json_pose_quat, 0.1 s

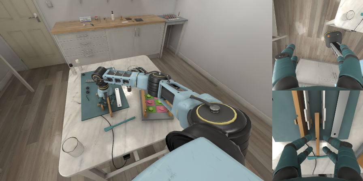R 569 -227 88, -1 0 -100, -42 -91 0, 27, tips 19 -22 131, 19 21 131, -19 22 131, -19 -22 131. L 360 371 474, 0 0 -100, -19 -98 0, 112, tips 19 66 131, 19 -66 131, -19 -66 131, -19 66 131. Base. Head -43 46. Camera 114 -54 654, 51 -48 -71, -68 -73 0
{"right": {"position": [0.569, -0.227, 0.088], "rotation": [0.001, 0.976, -0.216, -0.003], "gripper": 0.027, "thumb": [0.019, -0.022, 0.131], "index": [0.019, 0.021, 0.131], "middle": [-0.019, 0.022, 0.131], "ring": [-0.019, -0.022, 0.131]}, "left": {"position": [0.360, 0.371, 0.474], "rotation": [0.001, -0.995, 0.095, 0.000], "gripper": 0.112, "thumb": [0.019, 0.066, 0.131], "index": [0.019, -0.066, 0.131], "middle": [-0.019, -0.066, 0.131], "ring": [-0.019, 0.066, 0.131]}, "base": [0.000, 0.000, 0.000], "head": [-0.750, 0.795]}

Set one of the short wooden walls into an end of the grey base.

{"right": {"position": [0.571, -0.228, 0.080], "rotation": [0.002, 0.977, -0.215, 0.001]}, "left": {"position": [0.359, 0.371, 0.475]}}
